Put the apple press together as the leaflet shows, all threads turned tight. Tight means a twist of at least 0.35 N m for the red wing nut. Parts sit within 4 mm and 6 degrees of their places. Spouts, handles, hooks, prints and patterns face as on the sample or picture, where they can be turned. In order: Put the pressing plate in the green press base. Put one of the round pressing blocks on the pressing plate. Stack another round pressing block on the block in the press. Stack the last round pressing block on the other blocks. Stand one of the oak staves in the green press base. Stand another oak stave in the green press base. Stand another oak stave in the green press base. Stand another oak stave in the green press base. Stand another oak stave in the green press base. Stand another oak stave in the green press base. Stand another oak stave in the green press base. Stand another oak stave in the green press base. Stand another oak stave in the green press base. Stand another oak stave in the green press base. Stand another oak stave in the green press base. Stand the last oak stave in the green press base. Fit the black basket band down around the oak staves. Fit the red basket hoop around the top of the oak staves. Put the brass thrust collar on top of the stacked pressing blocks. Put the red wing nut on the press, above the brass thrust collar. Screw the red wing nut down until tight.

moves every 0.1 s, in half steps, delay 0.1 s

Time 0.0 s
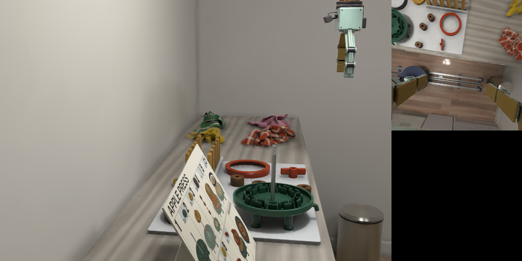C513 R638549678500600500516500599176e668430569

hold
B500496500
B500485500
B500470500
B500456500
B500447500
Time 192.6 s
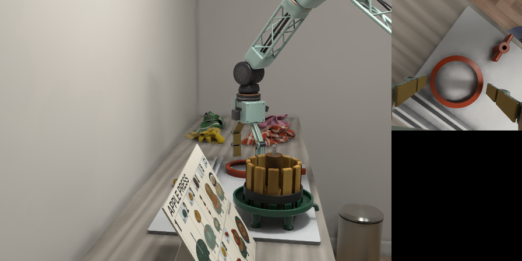C513 R549629668500600500535500406176e608462609

R500536500
R500530500
R500516500
hold
R501500502
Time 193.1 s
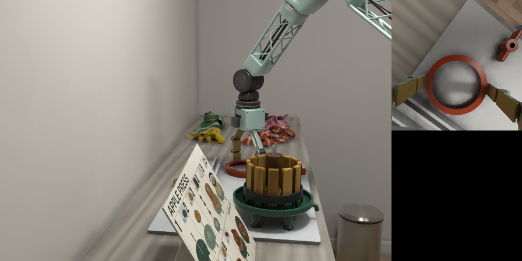C513 R549636668500600500535500406176e606466611

hold
hold
hold
R499500498500500500486
hold
R500500500
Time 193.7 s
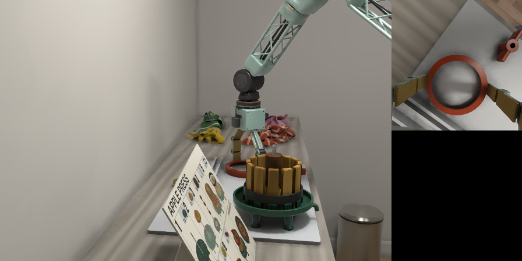C513 R549636668500600500535500406176e606466611

hold
hold
hold
hold
hold
hold
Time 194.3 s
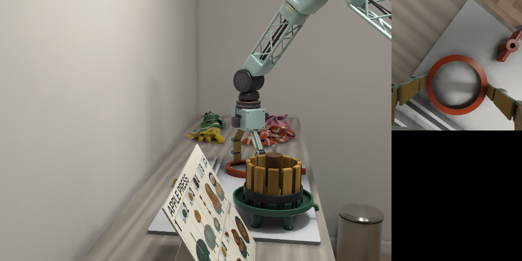C513 R549636668500600500535500406168e606466611

hold
R500498500
R500494500
R500482500
R500464500
R499440493
R500416482
R502404462
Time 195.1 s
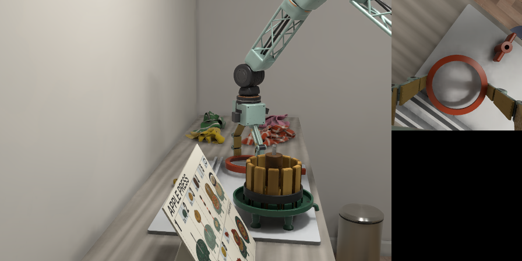C513 R549630668500600500535500406168e608462609

R505402441
R506412424
R506416411
R506424405
R505432401
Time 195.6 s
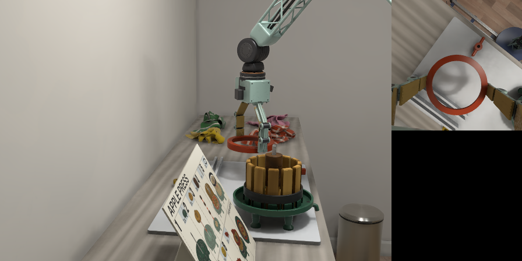C513 R550606652499600502534502406168e616444592

R505438398
R505442395
R507444391
R507448391
R507454389
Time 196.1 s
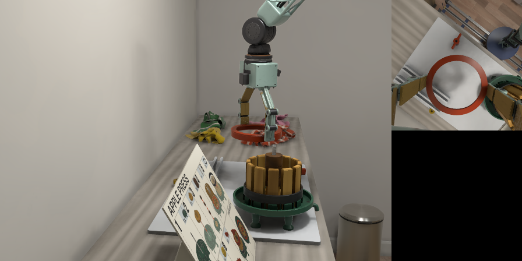C513 R551591626500600502534502406168e624429573

R506458387
R506464384
R508468383
R508476383
R507482381
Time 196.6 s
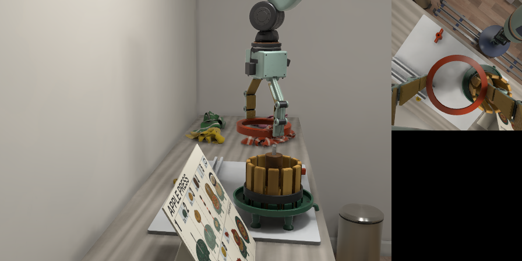C513 R553580598500600502534502406168e633419554

R507498381
R507514381
R505536398
R505556422
R502566453
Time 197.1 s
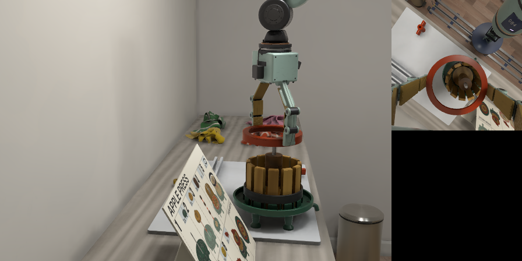C513 R555581569500600502534502406168e636415540

R500558479
R500536494
R500514500
hold
hold
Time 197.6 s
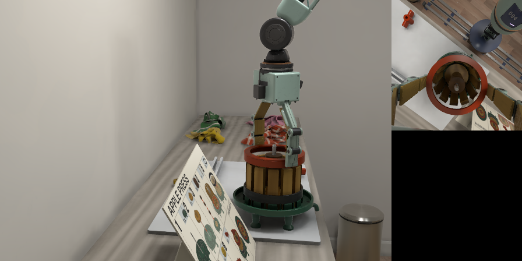C513 R555593563500600500535500406168e628419541

R500508500
R500516500
R500520500
R502518499
R502516499
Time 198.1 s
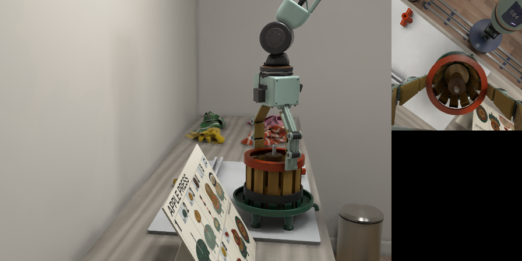C513 R555596563501600500535500406168e626420541

R500516500
R500512500
R500508500
R500504500
hold
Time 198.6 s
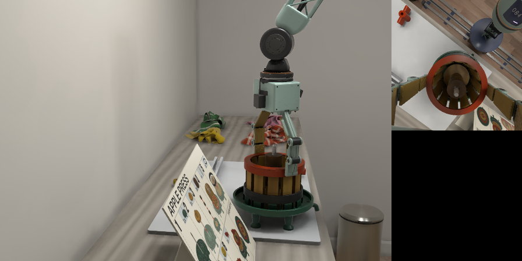C513 R555599563500600500535500406168e624421542

hold
R500506500500500500510
hold
hold
hold
hold
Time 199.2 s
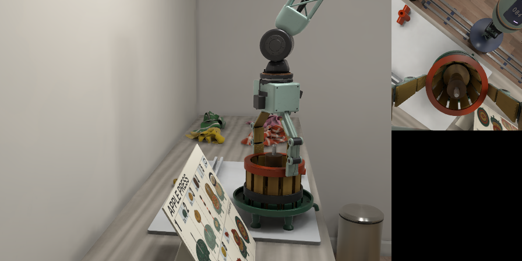C513 R555600563500600500535500406176e623421542

R500498500
hold
hold
R500482500
R500460500
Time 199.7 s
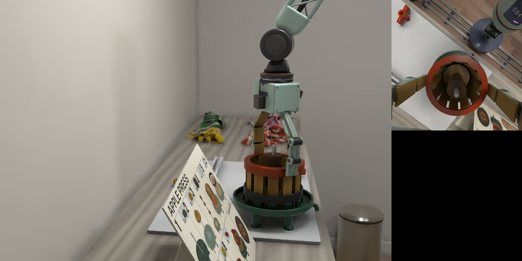C513 R555600563500600500535500406176e624421542

R500430500
R500410500
R498400501
R494404505500498500460
R477430522500490497460
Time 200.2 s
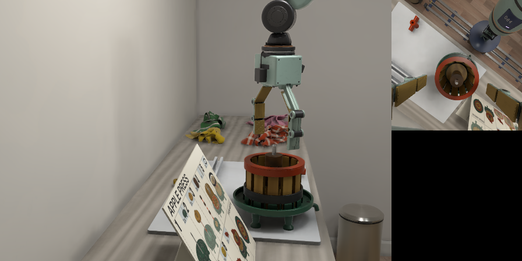C513 R555579563499600500535500406176e636415538

R461454541500482497460
R448482553499472498460
R449498554500464500460
R454508547500460500460
R458512544503460500460
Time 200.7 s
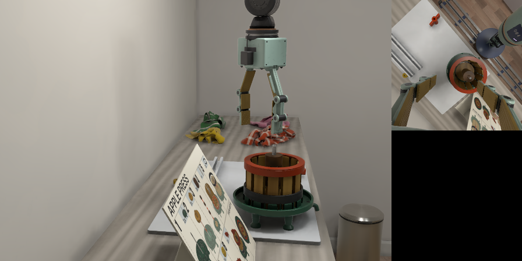C513 R545571573500600499555499416123e635416542

R461514541501460502460
R463514540503460503460
R463516540501460502460
R463516540501460502467
R463518540501460502500
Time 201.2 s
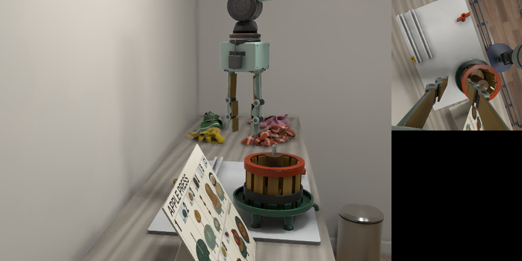C513 R535575583501600499581499441051e625422548

R464518538503460503500
R463518537503462503500
R463520537501462502500
R462522538501460502500
R464520538501460502500
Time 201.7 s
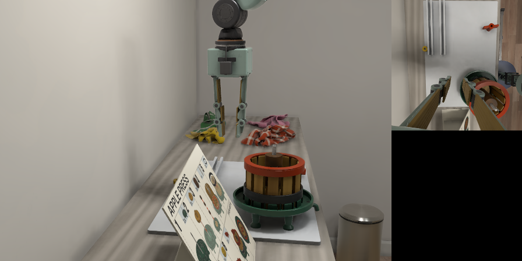C513 R525580593501600499596499473040e616428555

R466522537503460503500
R466522537503460503500
R465524536501460502500
R463524537501462502500
R465526536501462502500
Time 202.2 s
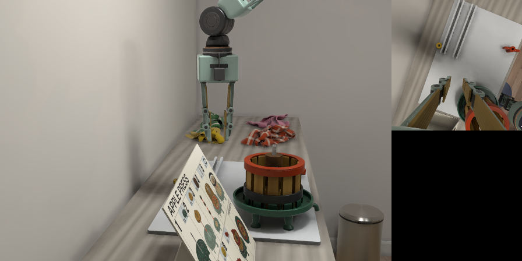C513 R516585603501600500600499509040e607436561

R467524536500460503500
R466526537500460503500
R466528537503460503500
R466528534503460503500
R468528533501462502500
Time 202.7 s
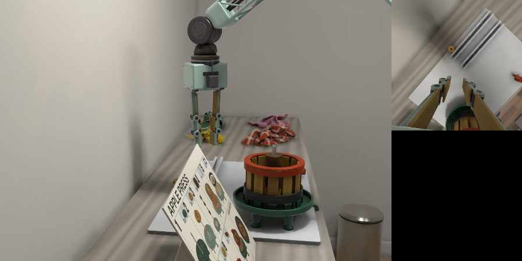C513 R508592612501600500590500544040e599445568

R466528534501462502500
R466530534501460502500
R466530534503460503500
R469532534503462503500
R469532532500462503500
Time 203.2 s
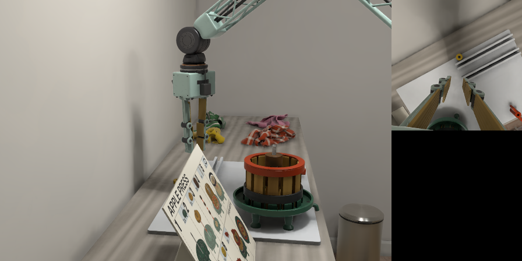C513 R499599621501600500569500572040e590455574

R469534532500460503500
R469536532501460502500
R471536530503460503500
R469542532503460503500
R468550533501462502500
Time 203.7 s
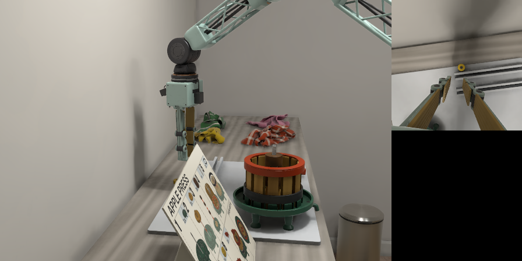C513 R491608629501600499539500592040e583466580

R468564533501466502500
R471572530501474502500
R481564521501486504500
R492548509501494504500
R501524502
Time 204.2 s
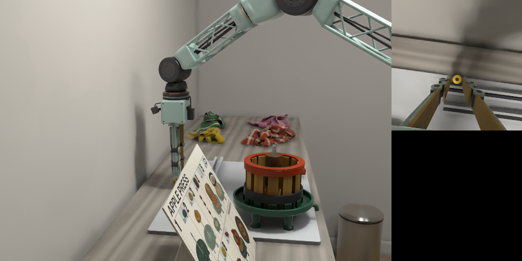C513 R484624636501600499517501599040e575481587

hold
hold
hold
R497512500
R497524500
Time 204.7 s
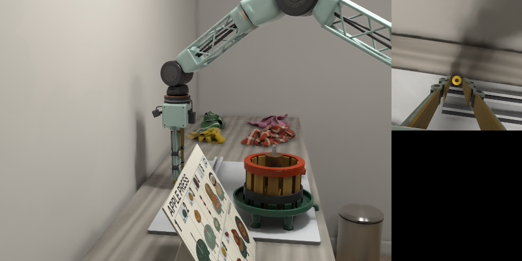C513 R485626636499600500516500599040e575482587

R498530501
R500524500
R500512500
hold
hold
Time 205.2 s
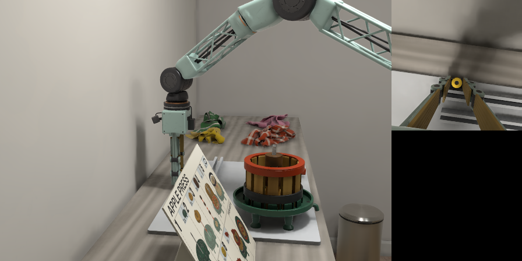C513 R484631636500600500516500599040e573485588

hold
R500502500500500500484
hold
hold
hold
hold
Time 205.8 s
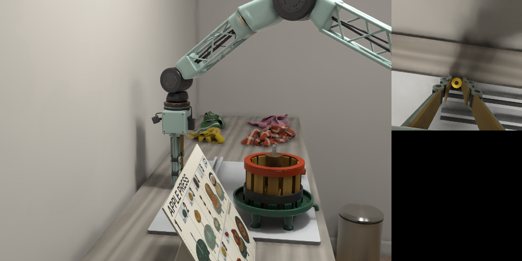C513 R484631636499600500516500599033e573485588

hold
R500498500
R500496500
R500490500
R500478500
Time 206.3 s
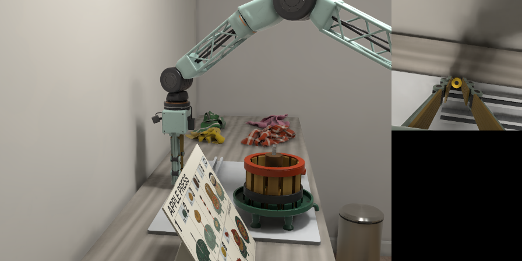C513 R484631636499600500516500599032e573485588

R502462499
R511438491
R520420480500496500500
R535410464500488497500
R547416450500480497500
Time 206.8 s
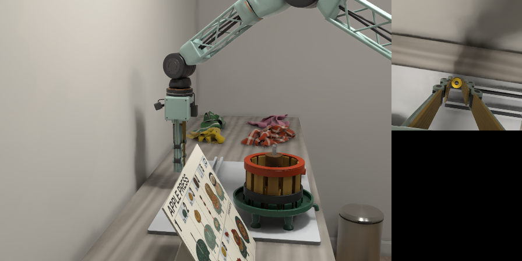C513 R487617633498600500514500599032e578476585

R556424439499474496500
R562428434497470497500
R563434433497468497500
R567438430497468497500
R568440429498468494500
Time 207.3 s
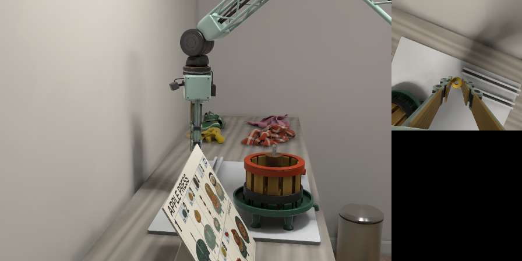C513 R502599618498600501490499599032e592453573

R568444429498468494500
R570446427498468494500
R571446426497470497500
R571450426496470495500
R571452426496468495500
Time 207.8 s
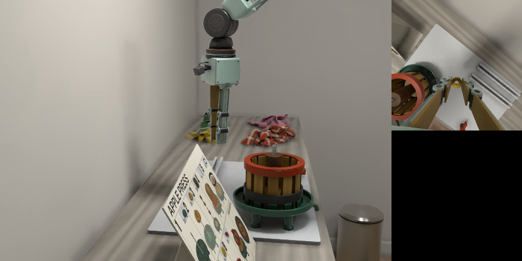C513 R520584599498600501463498593032e609434560

R570456425496468495500
R573456422498468494500
R573460422499468496500
R574464421497470497500
R577470421496472495500
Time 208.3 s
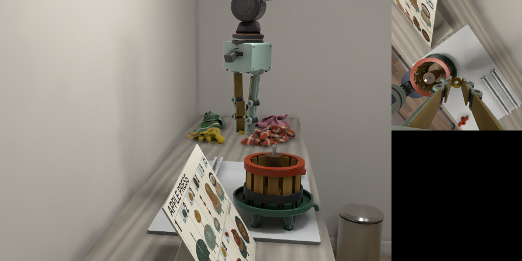C513 R538574580498600502438498579032e627420547

R574478424496474495500
R565496431496482495500
R551512446496490495500
R528528468
R512532487497498497500
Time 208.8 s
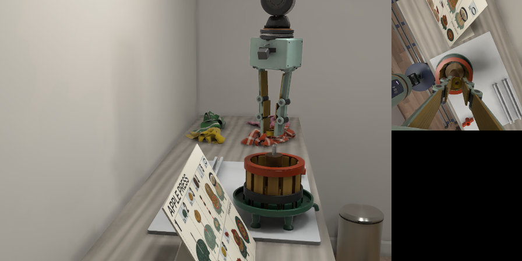C513 R554572563499600501426498568032e643412537

R500522497
hold
hold
R502508499
R502516499
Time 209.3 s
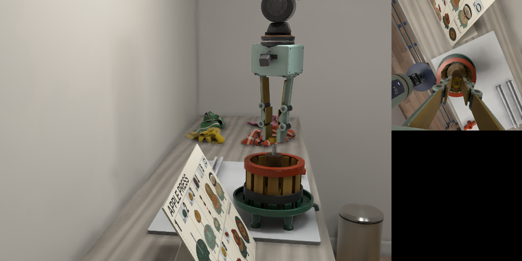C513 R555575562500600500426500567032e640413537

R502520499
R500518500
R500524500
R500530500
R500528500
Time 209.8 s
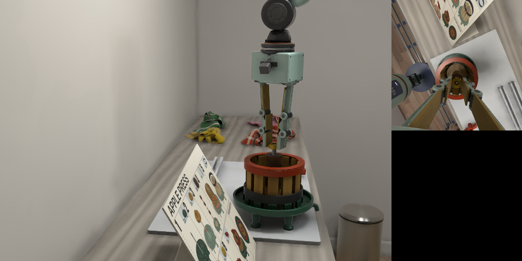C513 R555581562500600500426500567032e637414538

R500518500
R500510500
R500506500
R500504500
hold
